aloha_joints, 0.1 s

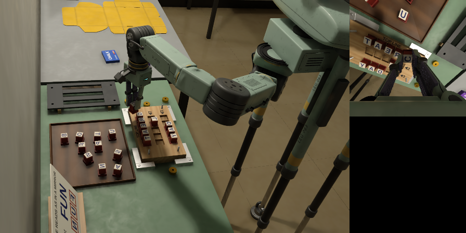R joints -45 107 84 117 73 88 -98, 639 -113 112, 1 1 -100, 44 -90 0, 20. Torso joints 618. Base. Camera 881 838 879, -30 -71 -63, -95 28 14
[-0.784, 1.862, 1.471, 2.034, 1.275, 1.531, -1.719, 0.17, 0.618, 0.000, 0.000, 0.000]

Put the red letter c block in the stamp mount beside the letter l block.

[-0.812, 1.902, 1.472, 2.103, 1.241, 1.484, -2.101, 0.09, 0.618, 0.000, 0.000, 0.000]
